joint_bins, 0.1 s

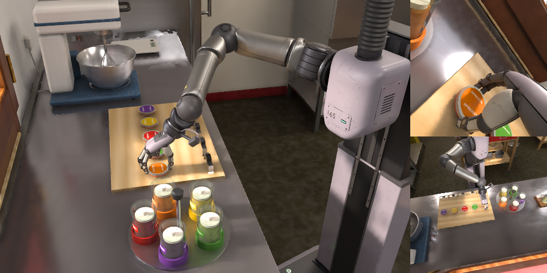R joints 107 57 56 103 -124 -57 81, 557 -240 898, 0 0 -100, 94 -35 0, 53, tips 13 7 105, 20 72 105, 5 73 105, -8 34 53. Torso joints 768. Base. Camera 964 690 1658, -44 -72 -55, -85 52 0

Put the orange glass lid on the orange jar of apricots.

132 129 129 130 132 125 125 119 128 129 128 128 126 128 128 126 128 128 128 127 128 128 128 128
